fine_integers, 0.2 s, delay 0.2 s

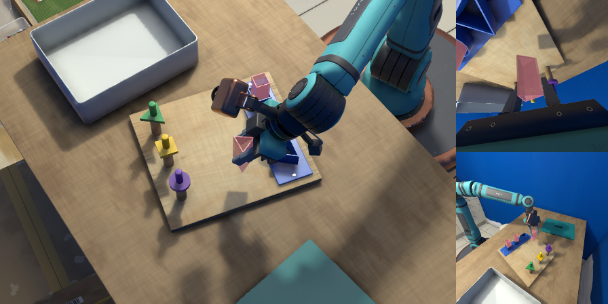R 710 -123 136, 28 -52 -81, 88 48 0, 37. Camera 1313 233 1373, -41 -26 -87, -54 84 0
71036,-12286,13636,13148,22109,-4301,3701

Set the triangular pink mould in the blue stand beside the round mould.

67848,-9912,13715,8732,23850,-2808,3367
